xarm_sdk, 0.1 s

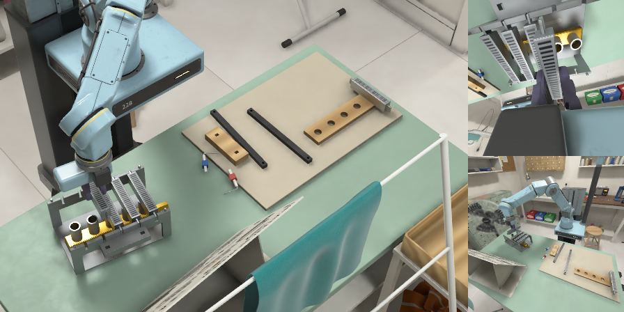R 526 -344 153, 0 0 -100, -20 -98 -1, 19. Camera 1408 -803 1369, -48 45 -75, 66 75 3
arm.set_servo_cartesian([525.5, -343.5, 152.8, -179.7, -0.2, -11.5])
arm.set_gripper_position(223)

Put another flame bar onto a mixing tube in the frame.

arm.set_servo_cartesian([523.5, -358.5, 129.8, -179.9, -0.3, -11.7])
arm.set_gripper_position(0)
